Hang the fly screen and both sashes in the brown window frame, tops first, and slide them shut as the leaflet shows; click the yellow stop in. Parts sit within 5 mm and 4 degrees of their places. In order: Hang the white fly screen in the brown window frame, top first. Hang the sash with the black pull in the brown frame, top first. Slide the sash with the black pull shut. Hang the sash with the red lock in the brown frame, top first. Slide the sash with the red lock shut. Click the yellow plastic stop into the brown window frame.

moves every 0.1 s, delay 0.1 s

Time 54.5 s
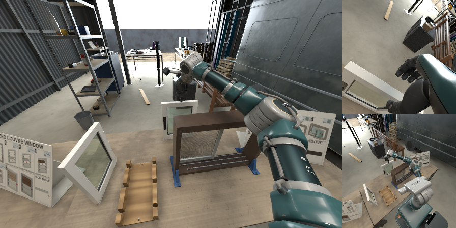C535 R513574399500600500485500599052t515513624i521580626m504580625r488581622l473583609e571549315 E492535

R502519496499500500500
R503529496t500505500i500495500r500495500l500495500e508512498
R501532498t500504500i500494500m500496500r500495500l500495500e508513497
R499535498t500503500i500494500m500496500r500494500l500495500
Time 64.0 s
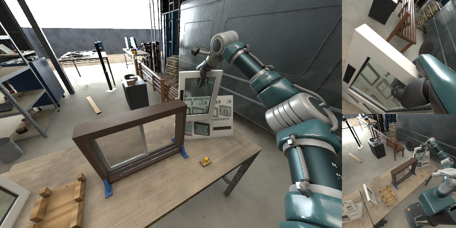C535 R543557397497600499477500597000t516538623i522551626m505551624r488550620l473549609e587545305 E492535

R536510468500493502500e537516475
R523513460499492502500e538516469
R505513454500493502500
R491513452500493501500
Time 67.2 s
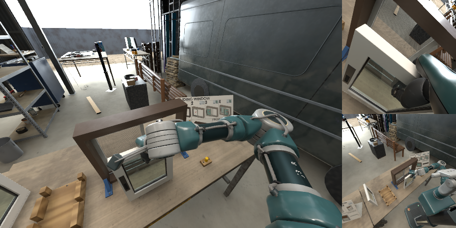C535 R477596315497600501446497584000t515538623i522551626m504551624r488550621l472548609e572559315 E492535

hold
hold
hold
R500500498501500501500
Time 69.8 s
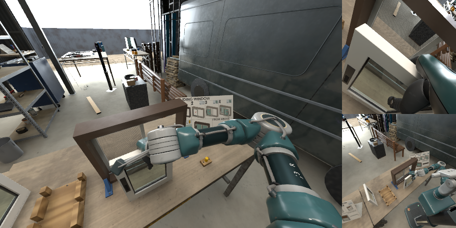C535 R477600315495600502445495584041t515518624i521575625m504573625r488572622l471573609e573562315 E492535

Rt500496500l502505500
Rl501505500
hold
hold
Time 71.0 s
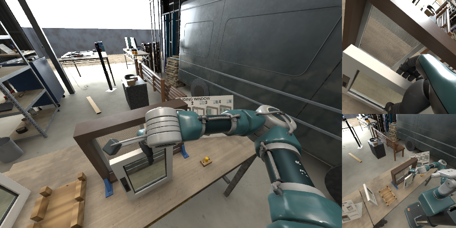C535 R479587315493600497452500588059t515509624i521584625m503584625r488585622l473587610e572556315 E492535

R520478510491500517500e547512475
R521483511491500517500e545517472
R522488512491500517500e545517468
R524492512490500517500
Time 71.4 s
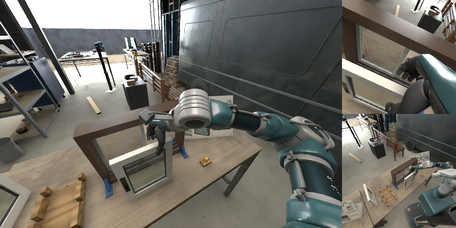C535 R486579320471594484453500588059t515509624i521584625m503584625r488585622l473587610e589560306 E492535

R526495513490500517500
R526497513491500517500
R525499513491500517500
R523504512491500517500
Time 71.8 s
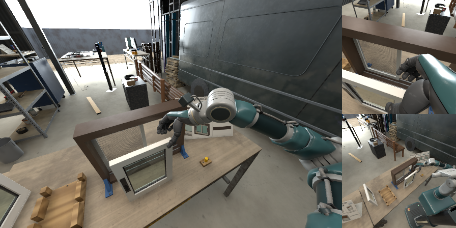C535 R496577325450582473452500588059t515509624i521584625m503584625r488585622l473587610e604567293 E492535

R520513511491500518500
R517523509491501518500
R515530507491501517500
R513532506491500517500
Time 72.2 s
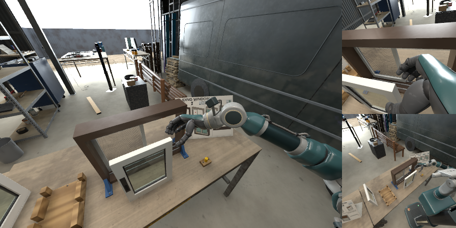C535 R504584330430561462452500588059t515509624i521584625m503584625r488585622l473587610e614573277 E492535

R513532507491500517500
R513533507491501517500
R510533506491501517500
R505535502491500517500
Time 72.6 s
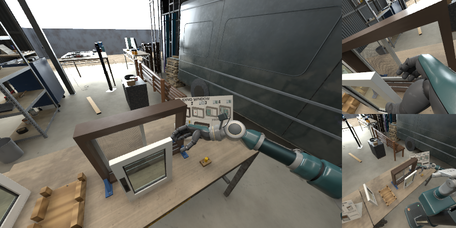C535 R508595332419541457453500588059t515509624i521584625m503584625r488585622l473587610e615578272 E492535

R499536499491499517500
R495537497491500517500e485546490
R494535497491500517500e480552487
R494533496492500516500e477551485
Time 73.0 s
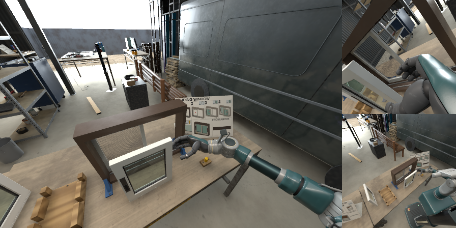C535 R508611332413512453453500588059t515509624i521584625m503584625r488585622l473587610e610598267 E492535

R496524497494500511500e481538488
R497512497497500505500e490519493
Re497505498
R499500499
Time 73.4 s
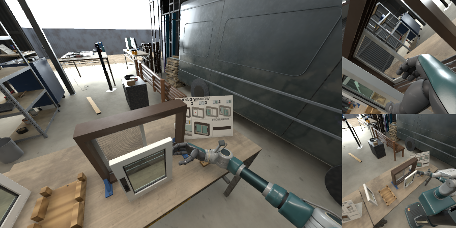C535 R507617331412500453453500588059t515509624i521584625m503584625r488585622l473587610e605608264 E492535

R499500499500500500500
R498499498t500504500i500497500m501497500r500498500l500499500
R491499494t500506500i500495500m501495500r500495500l500496500
R482499489t500506500i500495500m500495500e493511496
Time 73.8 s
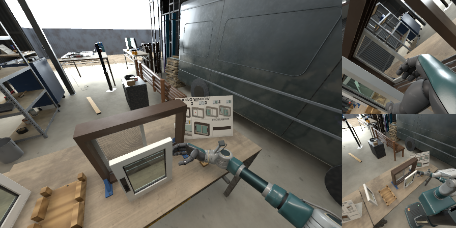C535 R507617331412500453453500588056t515511624i521583625m504582625r488584622l473586610e604608264 E492535

R474500485500499500500t500505500i500495500m500495500r500495500l499497500e488519493
R470499483t500504500i500495500m500495500r500495500l499497500e487519494
R468499482t500504500i500495500m500495500r500495500l500497500
R469499482t499503500i500495500m500495500r500495500l500497500
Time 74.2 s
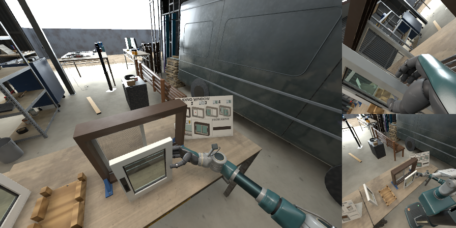C535 R495617325412500452452500588042t516517624i521575625m504575625r488577622l472581610e600615262 E492535

R472500484t499503500i500495500m500495500r500494500l500497500
R476500487t500504500i500495500m500496500r500494500l500497500
R482500490i500495500m500496500r500494500l500497500
R488500492t500504500i500495500m500496500r500494500l500497500
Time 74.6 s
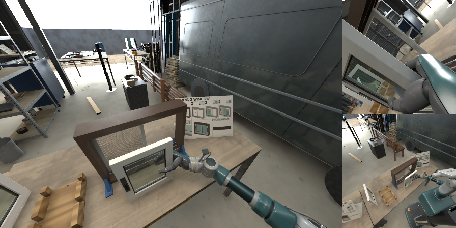C535 R486617320412500452452500588033t515521624i521569625m504570625r488570622l473577610e597617263 E492535

R493499495t500504500i500495500m500496500r500494500l500497500
Rt500504500i500495500m500496500r500494500l500497500
Rt500504500i500495500m500496500r500494500l500497500
Rt500504500i500495500m500496500r500494500l500496500
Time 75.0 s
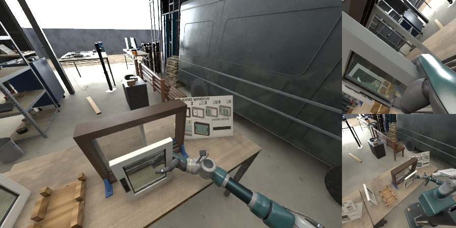C535 R484617319412500452452500588024t515525624i521564625m504565625r488563622l473574610e597618263 E492535

Rt500504500i500495500m500495500r500494500
Rt500504500i500495500m500495500r500494499l500496500
Rt500504500i500495500m500495500r500494499l500495500
Rt500504500i500495500m500495500r500494500l500495500
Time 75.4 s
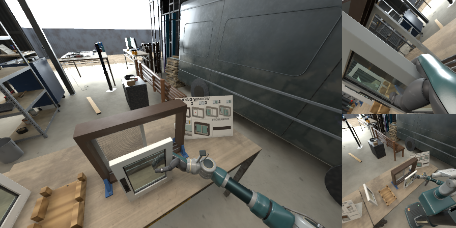C535 R484617319412500452452500588014t515530624i521558626m504560625r488556622l472570610e597618263 E492535

Rt500504500i500495500m500495500l500494500
Rt500505500i500495500m500495500r500501500l500494500
Rt500502500m500495500l500494500
Rt500507498i499496498m500499499r500498499l500492500
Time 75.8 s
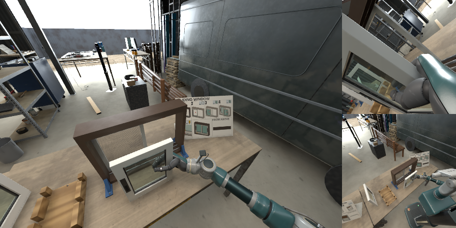C535 R484617319412500452452500588003t515535624i521553626m504554625r488553622l472562610e597618263 E492535

Rt502522491i498488494m500496497r500497499l500489500
Rt504536481i498480489m500492494r500495498
R499500499t505538478i499478488m501490494r501495498
Ri499477488m501489495r501494497l502496499
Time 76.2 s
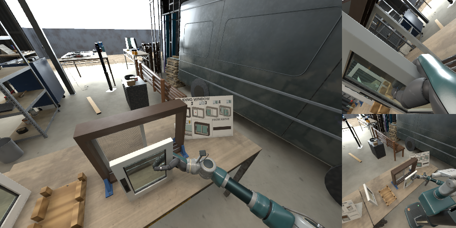C535 R484617319412500452452500588000t515539623i520551625m504552624r488552621l471552610e597618263 E492535

Ri498476488
hold
Rl501497499
hold
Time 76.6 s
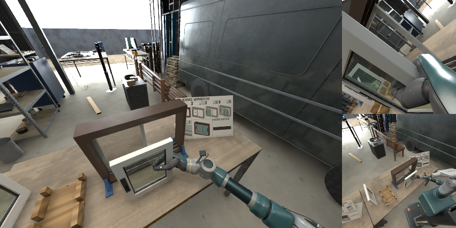C535 R484617319412500452452499588000t515538623i521550625m504551624r488552621l472551610e597618263 E492535

hold
R499496499
R499491499
R499486498
R499483498
R499483498t505537478i497476487m501492495r500498499l500499500
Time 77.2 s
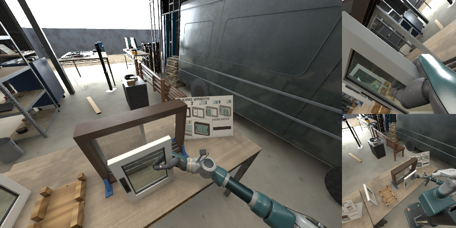C535 R484615318412500452452500588000t515538623i521551626m504551624r488550620l472549609e598617263 E492535

R499484499r500499500l500499499
R499489499
hold
hold
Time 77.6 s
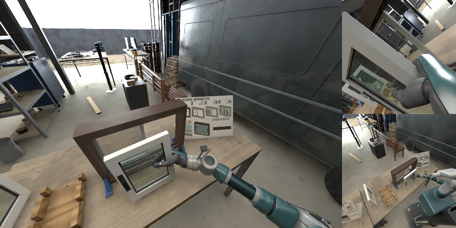C535 R484609318412501452452500588000t516538623i521551626m504551624r488550620l472548609e599614265 E492535

R501499514495501502500e496500507
R503500529491501502500
R501503538489501502500
R496505535490500501500
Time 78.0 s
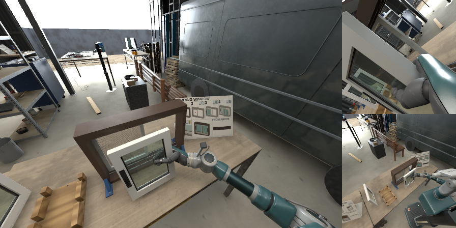C535 R485610324412497453453504588000t516538623i521551626m504551624r488550620l472548608e598614268 E492535

R491504528492500500500
R489501524495500499500
R488499519
R489498519
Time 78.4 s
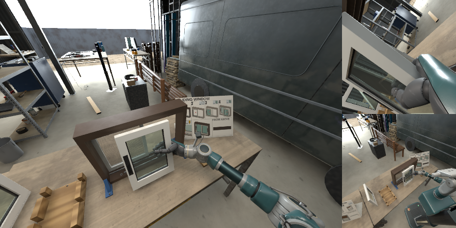C535 R482612336412492453452514587000t516538623i521551626m504551624r488550620l472548608e592615276 E492535

R489498518
R489498518
R490498516e487498514
R491497514t505537479i497475486m500493496r500497499l501500500
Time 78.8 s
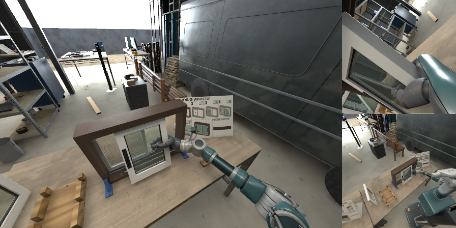C535 R478612345412492453452515587000t516538623i521551626m504551624r488550620l472548608e584615283 E492535

R494498508
hold
hold
hold
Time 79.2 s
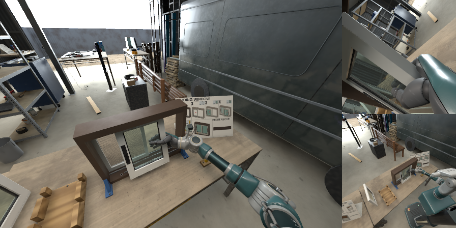C535 R476612348412492453452515587000t516538623i521551626m504551624r487550621l473549608e583615285 E492535

R500498499
hold
R501498499
hold
hold
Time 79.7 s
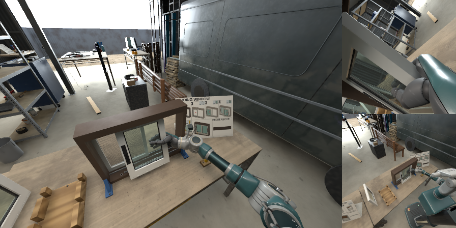C535 R476612348412493453453515587000t516538623i521551626m504551624r487550621l473549608e583615285 E492535

hold
R498496499500500501500
R497494499501500501500
R496492500502500501500
R497491500502500501500
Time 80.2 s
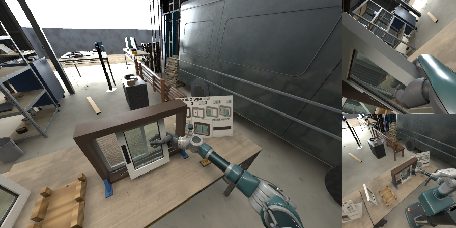C535 R476611348412493453453513587000t516538623i521551626m504551624r487550621l473549608e582615286 E492535

R497491501502501502500
R498491502502501503500
R497492503503501503500t504536479i497474485m501494497r501497499
R496491505504502503500
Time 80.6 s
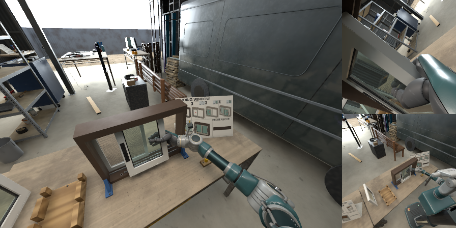C535 R475609349412493454453510588000t516538623i521551626m504551624r487550621l473549608e582615286 E492535

R495493506507503504500
R494495508508504505500
R494498508508505505500
R495497507507505504500
